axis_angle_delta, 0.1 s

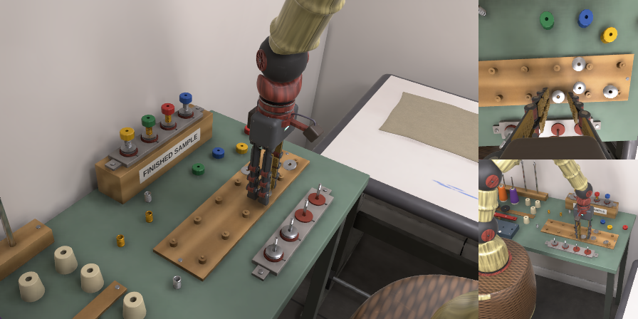R 460 -272 37, -1 0 -100, 3 -100 0, 40. Camera 147 349 623, 42 -68 -60, -82 -57 7

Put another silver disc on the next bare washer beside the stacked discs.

position: 0.0 0.0 -0.1; gripper: 2.3
